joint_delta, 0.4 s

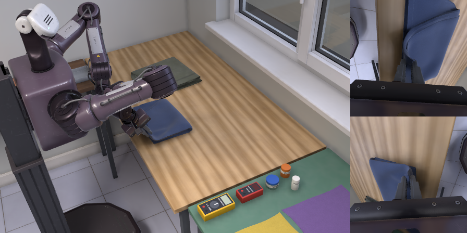R joints 110 22 -122 138 -65 -35 110, 373 -71 80, 50 10 -86, -86 1 -50, 7. L joints 110 25 -123 138 -64 -35 106, 373 79 80, 50 -11 -86, 87 0 50, 11. Torso joints 650. Base. Camera -75 -1274 1136, 35 71 -61, 87 -49 -8

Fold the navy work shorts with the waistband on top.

R430420447481472371583499 L428429445482486360564495
